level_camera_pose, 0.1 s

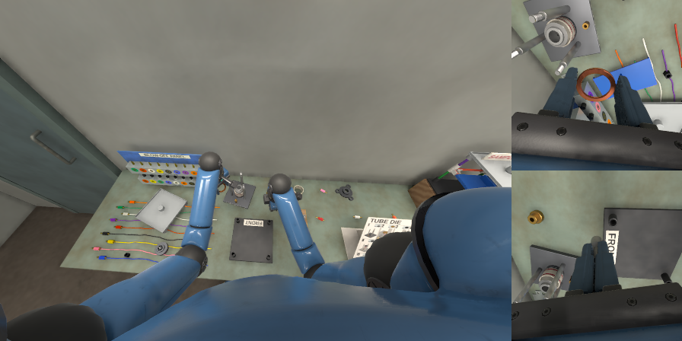R 76 725 328, -3 100 8, 12 9 -99, 6. L -160 685 405, -1 99 13, -66 10 -74, 48. Base. Camera 902, 0 81 59, 100 0 0
R519681332497600508512509401006 L460671351499599513434510426048 B500500500

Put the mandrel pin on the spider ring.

R519681332497600508512508401000 L468673360499600509430506429036
